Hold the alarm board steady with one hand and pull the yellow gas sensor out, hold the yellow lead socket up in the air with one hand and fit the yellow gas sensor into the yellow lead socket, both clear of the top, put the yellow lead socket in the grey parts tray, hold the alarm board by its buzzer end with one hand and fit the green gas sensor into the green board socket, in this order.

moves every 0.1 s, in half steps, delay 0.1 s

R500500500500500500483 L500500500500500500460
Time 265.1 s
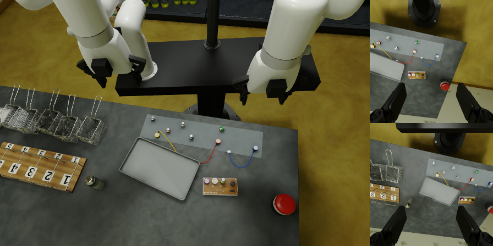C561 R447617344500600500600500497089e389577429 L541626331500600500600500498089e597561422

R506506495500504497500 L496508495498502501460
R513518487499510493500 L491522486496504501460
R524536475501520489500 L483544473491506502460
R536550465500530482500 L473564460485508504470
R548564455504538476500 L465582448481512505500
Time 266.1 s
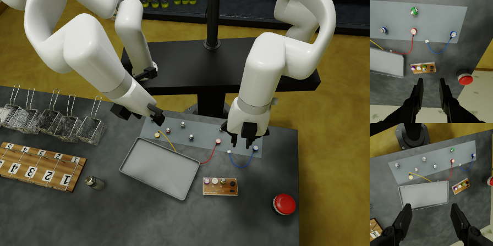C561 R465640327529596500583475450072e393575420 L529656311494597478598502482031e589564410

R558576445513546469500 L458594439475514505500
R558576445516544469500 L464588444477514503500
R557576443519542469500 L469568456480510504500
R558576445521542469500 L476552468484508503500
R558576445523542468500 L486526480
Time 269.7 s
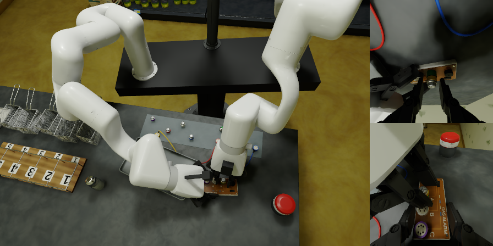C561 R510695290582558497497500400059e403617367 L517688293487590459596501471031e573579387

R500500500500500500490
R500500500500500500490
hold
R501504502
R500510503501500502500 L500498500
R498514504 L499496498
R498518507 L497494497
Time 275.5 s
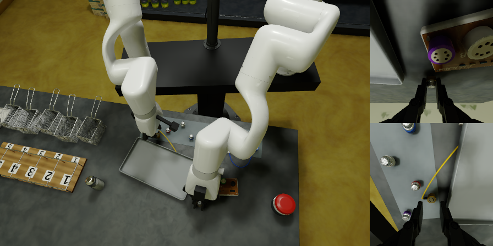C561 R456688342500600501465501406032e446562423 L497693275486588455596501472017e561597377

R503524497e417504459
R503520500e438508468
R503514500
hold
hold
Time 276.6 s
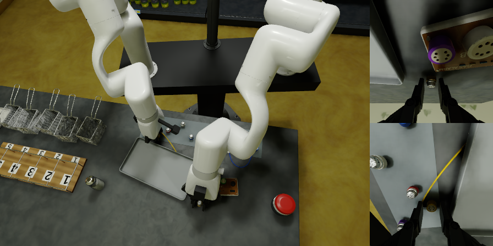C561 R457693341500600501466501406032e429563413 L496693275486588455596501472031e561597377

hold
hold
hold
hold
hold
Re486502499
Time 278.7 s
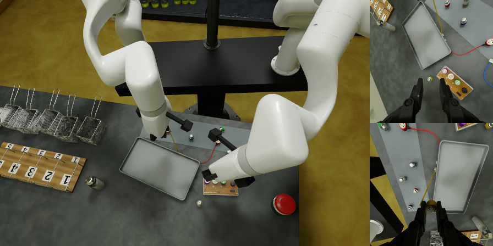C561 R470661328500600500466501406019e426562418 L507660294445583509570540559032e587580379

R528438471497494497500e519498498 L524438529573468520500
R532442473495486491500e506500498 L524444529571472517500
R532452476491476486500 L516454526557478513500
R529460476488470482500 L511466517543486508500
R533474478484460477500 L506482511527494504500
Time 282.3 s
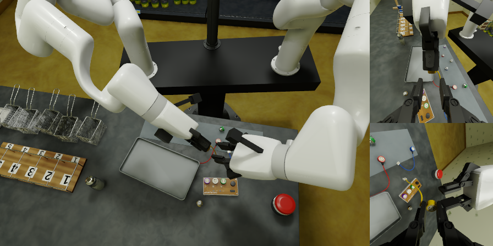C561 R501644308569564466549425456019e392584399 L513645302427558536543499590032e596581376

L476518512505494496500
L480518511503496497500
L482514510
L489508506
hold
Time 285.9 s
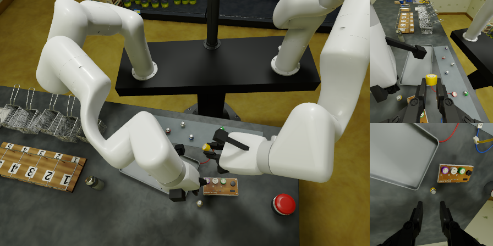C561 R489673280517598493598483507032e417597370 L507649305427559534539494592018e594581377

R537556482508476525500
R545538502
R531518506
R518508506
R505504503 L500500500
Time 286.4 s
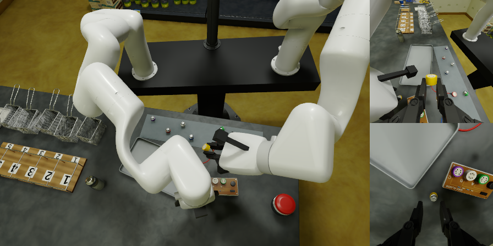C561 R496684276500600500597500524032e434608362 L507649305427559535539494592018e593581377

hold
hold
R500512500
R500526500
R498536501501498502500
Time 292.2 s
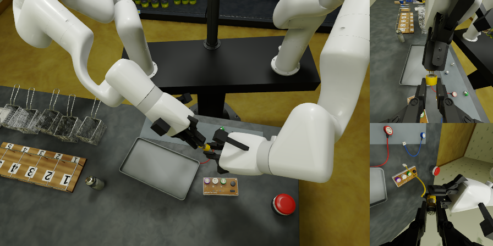C561 R498642309567559456564423495017e392581405 L507649305427559535539494592018e593581377

R504504499 L498498501
R502504499 L496496501
R506504501 L494494502
R507506502 L491492505498502501500
R508508504 L488490507
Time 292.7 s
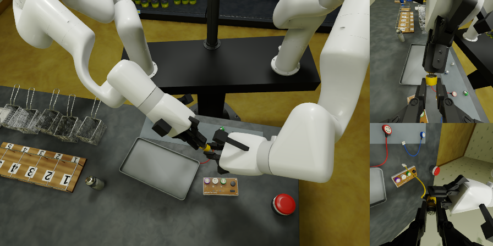C561 R498642309567559456564423495017e393580404 L507649305427559534538494592018e593581377

R508510504501498502500 L484488508500502503500
R511512504 L481486508
R513514503 L481484508499502506500
R515516506503498500500 L479482509
R518518506 L476480512
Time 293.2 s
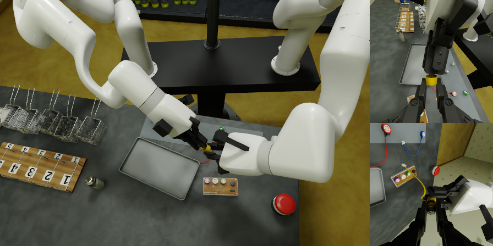C561 R499643309567559455564423496017e394580404 L507649305427559534538494592018e593581377

R518518506
L473478512
L473478512498504507500
hold
L478480511
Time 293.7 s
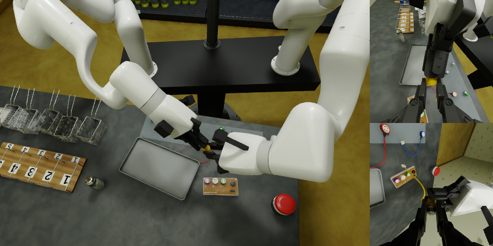C561 R499643309567559455564423495017e395580403 L507649305427559534539494592018e593581377

hold
R512512505 L479484509
R508510504 L485488507500502503500
R507506502 L491492505
R503502500 L497496503500500500500
R502500499500500500500 L500500500
R499500498 L502504499
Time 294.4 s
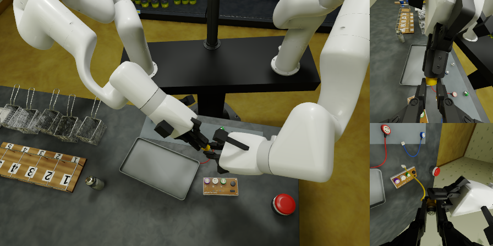C561 R500643309568559456564424495017e394580403 L507649305427559534539494592018e594581377

L504504499502500499500
R499498498
hold
hold
L502504499500500500513
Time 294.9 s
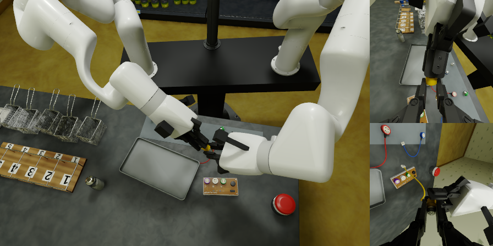C561 R500643309568559456564423495017e394580403 L507649305427559534538494592018e594581377

hold
hold
hold
R497498503 L506492498
R490494503501500502500 L519482492499500498500
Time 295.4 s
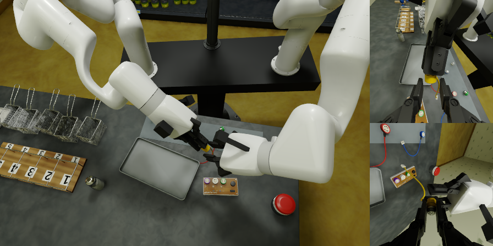C561 R499643308568559456564423495017e394580403 L507650305427559534538494592032e594581377

R480492504504500507500 L532482505501498489500
R471494503504500515500 L537498532503494472500
R460496502508500522500 L529518564506492457500
R450496502511500530500 L526532582505488447500
R439494501515500537500 L530540590504484442500
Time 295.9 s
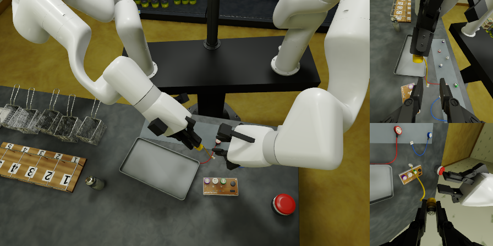C561 R493642309562566458571430493017e392579408 L514649311437570533533486593032e593575384

R430496500517500546500 L527542592503482441500
R422504500520500553500 L525542591500482440500
R421514498523500556500 L526542595497482440500
R429526499522500555500 L526540595494480440500
R441540497518500547500 L528542594492478440500
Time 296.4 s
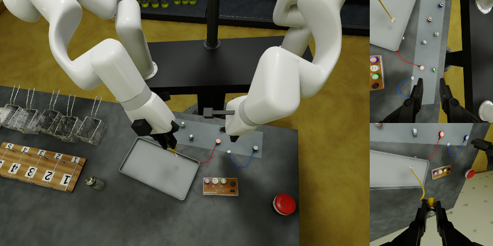C561 R475642309530590470592465485017e398573414 L521659334474592528507473596032e590566402

R455552496513500538500 L525542593490478441500
R468562493513500531500 L525540593489480442500
R487570490509500524500 L525538591487480443500
R505582488504500515500 L524538586487482446500
R521588485501500507500 L519530570487486456500
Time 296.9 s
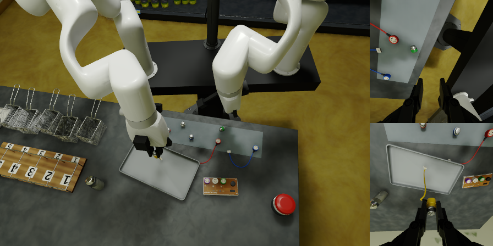C561 R465656308499598483598498483017e413569407 L528669357518596519476485596032e587564411

R533588483 L515522553489490468500
R540582483 L510512531492494481500
R540574483
R539568484
R535558486e516528456 L498500501
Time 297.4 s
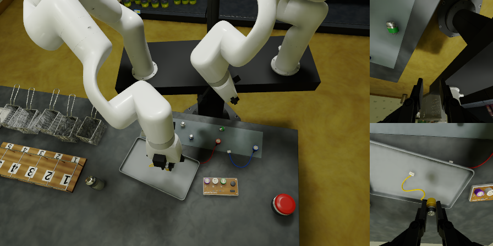C561 R472678303496599484598501482017e415576390 L531674369540591514466500594032e584564411

R530548489
R521536491
R513528494 L500500500
R509520498
R506512498
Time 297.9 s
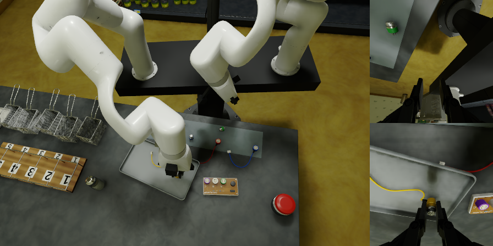C561 R478689301496599483598501482017e418583381 L531674369540591514466500594032e584565411

R503506500
hold
hold
hold
R500500500500500500513
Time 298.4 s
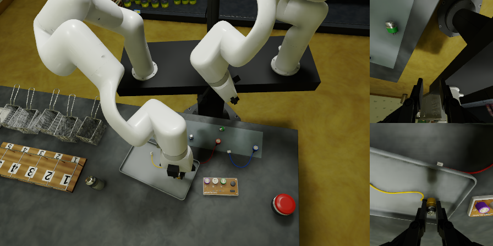C561 R479690300496598483598501483017e418584380 L531674369540591514466500594032e584565411

hold
hold
hold
R500498500
R501484504
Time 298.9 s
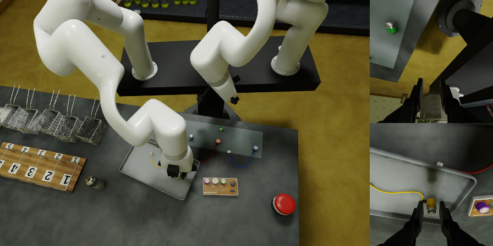C561 R479690300496598483598501483031e418584380 L531674369540591514466500594032e584565411

R502468512
R499458537497500500500
R496462568e503446567 L502500499
R493470599497498500500e511436589 L507504486
R497476616497498500500e521434607 L513508469
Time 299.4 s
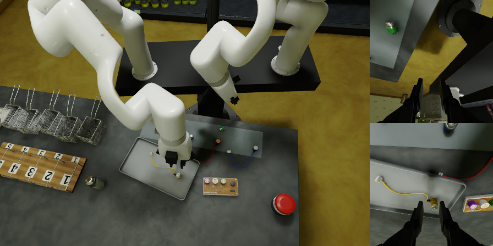C561 R479682310496598481598500482031e418577389 L531674369540591514467500594032e584565411

R497484622497498500500e528442616 L516514448
R503492620497496500500e500464598 L515520430
R509494622494496499500e452490573 L495530416
R519488624490496500500e418510557 L465538410
R532480621484494500500 L434538430500500500500
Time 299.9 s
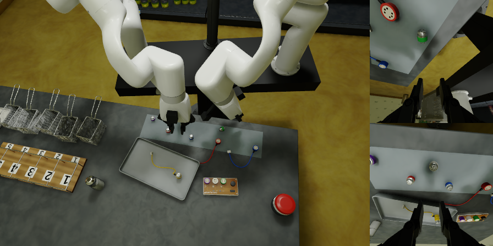C561 R480678341498597475599499485031e417565414 L533680352540591515466500594032e581568402

R543478615482492500500 L422532455
R560478604476490502500 L424524480
R574480587470488501500 L441514494
R591482560466486502500e554480497 L471508496
R600484534463486502500e593470493
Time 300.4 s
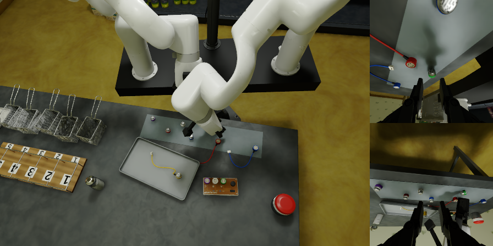C561 R494673368500589455600497494031e406567424 L517686343540590515466500594032e570580388

R609486506461486503500 L496500501
R601492487466486502500
R580496478474490503500
R557496481481494502500
R530496489490496500500
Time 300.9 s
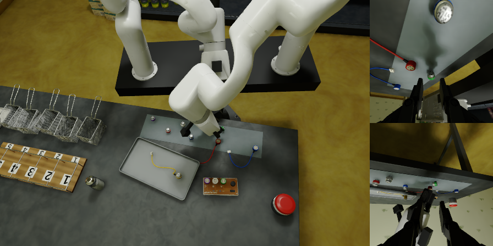C561 R518671368503573432600500505031e434561425 L515686344540590515466500594032e569581388

R512496493
hold
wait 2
R500500500
L500500500
L504508502
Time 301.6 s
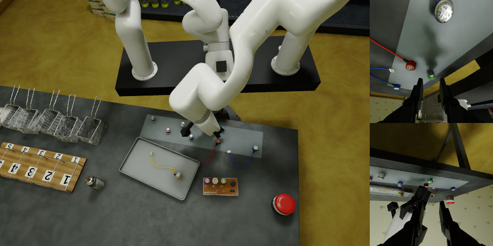C561 R520670366504571430600500506031e438561425 L516686344540590515466500594032e569580388

L510520502
L514528504
L514528504
L509524505
L508522504
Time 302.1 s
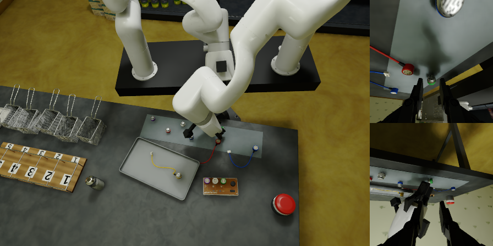C561 R520670366505571430600500506031e438561425 L518691344540590515466500594032e569581387

L507516502
hold
L500500500
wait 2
L500500500500498500468
hold
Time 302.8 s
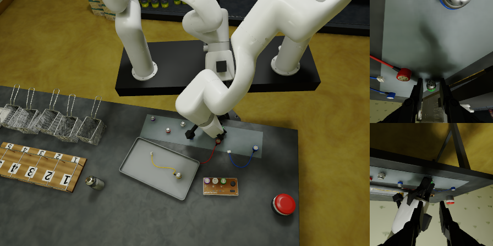C561 R520670366505571430600500506031e438561425 L519694345540590515466500594032e569581387

hold
hold
hold
hold
L500494500
L500478500
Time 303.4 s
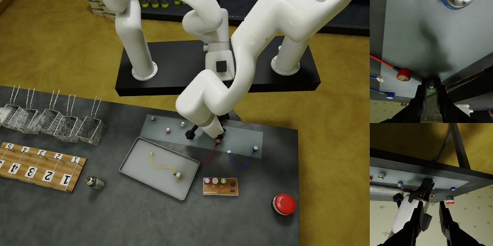C561 R520670366505571430600500506031e438561425 L519694345540590515465500594017e569581387

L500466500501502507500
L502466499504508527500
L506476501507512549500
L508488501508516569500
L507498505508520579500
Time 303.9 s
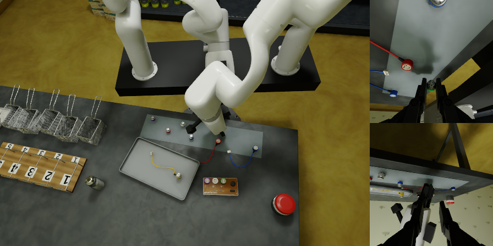C561 R520670366505571430600500507031e438561425 L519688345524596515471492595017e577574392

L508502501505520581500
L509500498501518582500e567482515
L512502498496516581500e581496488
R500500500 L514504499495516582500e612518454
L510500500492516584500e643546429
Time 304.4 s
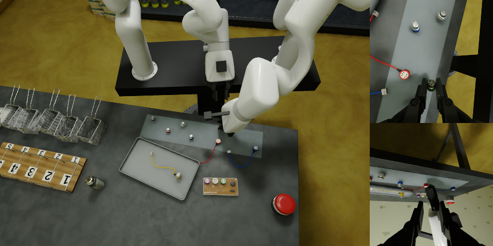C561 R520670366505571430600500507031e438561425 L521687345461590519499480598017e596567398

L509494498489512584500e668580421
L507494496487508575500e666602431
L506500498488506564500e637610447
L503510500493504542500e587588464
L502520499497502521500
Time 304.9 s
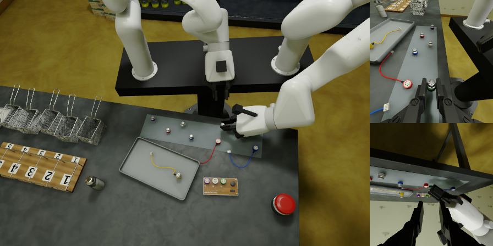C561 R520670366505571430600500507031e438561425 L524687345415550518519497598017e632586382

L498514501
hold
hold
hold
L500508500
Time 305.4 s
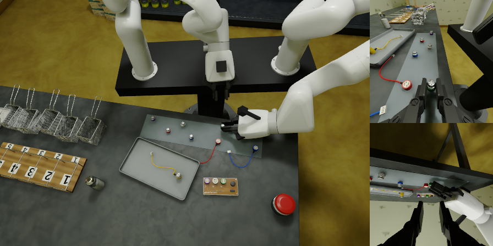C561 R520670366505571430600500506031e438561425 L524690345411542518520500598017e638594378

L500516500501500502500
L500518500
L502516499501498502500
L500510500
hold
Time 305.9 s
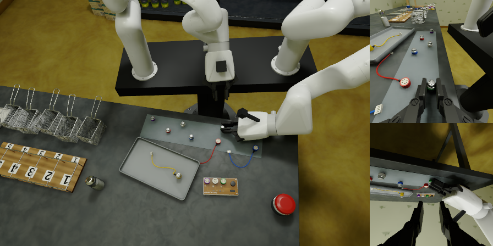C561 R520670366505571430600500506031e438561425 L524694345411541518520499598017e638597376

hold
L500500500500500500540
L500500500500502500540
L500500500500502500540
L500500500500500500537
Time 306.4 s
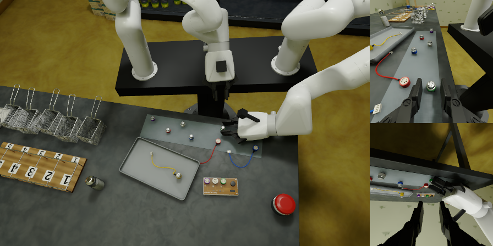C561 R520670366505571430600500506031e438561425 L524694345411541519520499598045e639597376

hold
hold
R500502497 L502496499
R501514486 L512488498
R501530470 L524478491
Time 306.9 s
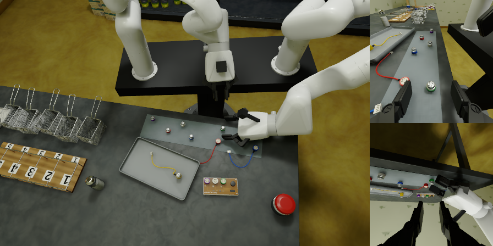C561 R520671366505571430600500507031e439561425 L524693345411541518520499598072e639597376

R502552449 L528474471499498493500
R503562438 L526474447499498486500
R501558442 L518482421498496478500
R503540459 L514494403497494474500
R501522476 L506498391496494470500
